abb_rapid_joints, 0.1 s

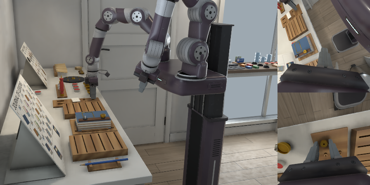R joints 36 43 36 83 1 18 -37, 375 -421 891, 0 0 -100, 1 100 0, 34. L joints 8 -12 44 134 65 35 -19, 242 96 1072, 3 -52 -85, -77 54 -35, 0. Torso joints 823. Base. Camera 645 1284 1426, -30 -91 -28, -95 30 3
T_ROB_R: MoveAbsJ [36.5,42.6,36.2,82.6,0.6,18.5,-36.6], vmax, fine, tool0;
T_ROB_R: g_MoveTo 33.7;
T_ROB_L: MoveAbsJ [8.1,-12.5,44.4,134.4,64.9,35.3,-18.7], vmax, fine, tool0;
T_ROB_L: g_MoveTo 0.0;
Set_torso [823.1];
Set_base [0.0,0.0,0.0];

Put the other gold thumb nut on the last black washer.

T_ROB_R: MoveAbsJ [36.5,43.4,36.3,82.1,0.7,18.0,-36.6], vmax, fine, tool0;
T_ROB_L: MoveAbsJ [8.2,-12.5,44.5,134.4,65.0,35.3,-18.9], vmax, fine, tool0;
T_ROB_L: g_MoveTo 0.3;
